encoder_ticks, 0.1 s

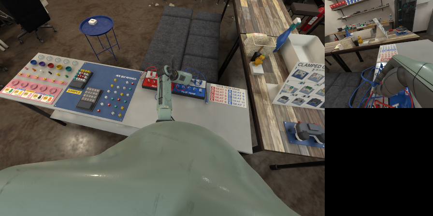R joints -13 25 75 -45 -78 131, 774 -4 110, 71 -2 -71, -15 -98 -12, 2, tips 15 38 150, 22 65 151, 8 53 78, -13 51 69. Torso joints 616. Base. Camera 93 15 847, 45 11 -88, 23 -97 0
1899,2338,2899,1531,1157,3535,2,15,38,150,22,65,151,8,53,78,-13,51,69,616,0,0,2048

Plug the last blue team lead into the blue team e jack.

1909,2328,2958,1540,1127,3493,0,20,53,147,23,55,148,8,53,79,-14,51,69,617,0,0,2048
